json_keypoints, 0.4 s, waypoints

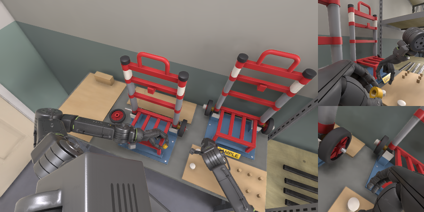R 496 -61 77, -3 14 -99, 98 21 0, 40, tips 12 13 104, 19 66 105, 5 65 105, -8 34 56, -18 33 50. L 373 83 149, 6 -75 -65, -92 21 -33, 16, tips 13 -23 105, 20 -52 105, 5 -51 105, -8 -35 47, -18 -35 43. Base. Camera 128 -75 890, 45 34 -83, 61 -79 0
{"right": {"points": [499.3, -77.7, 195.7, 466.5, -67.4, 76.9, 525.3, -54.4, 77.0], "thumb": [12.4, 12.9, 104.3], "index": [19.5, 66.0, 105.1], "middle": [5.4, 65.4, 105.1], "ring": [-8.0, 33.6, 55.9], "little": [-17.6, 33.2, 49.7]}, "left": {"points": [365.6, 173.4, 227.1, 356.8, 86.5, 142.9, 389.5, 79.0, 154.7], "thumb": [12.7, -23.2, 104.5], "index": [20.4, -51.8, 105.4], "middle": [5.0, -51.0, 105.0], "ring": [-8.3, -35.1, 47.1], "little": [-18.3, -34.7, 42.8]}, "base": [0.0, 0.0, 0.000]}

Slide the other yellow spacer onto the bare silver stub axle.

{"right": {"points": [499.0, -72.7, 184.4, 466.3, -64.2, 65.4, 525.4, -51.4, 65.4], "thumb": [12.5, 12.6, 104.3], "index": [19.5, 66.2, 105.1], "middle": [5.4, 65.6, 105.6], "little": [-17.4, 33.2, 49.8]}, "left": {"points": [344.9, 337.5, 204.9, 358.5, 225.4, 162.9, 379.2, 228.5, 166.6], "thumb": [13.9, -36.1, 101.4], "index": [18.9, -44.5, 102.9], "middle": [4.6, -45.4, 102.8], "ring": [-8.3, -34.9, 47.7], "little": [-17.9, -34.4, 43.1]}}
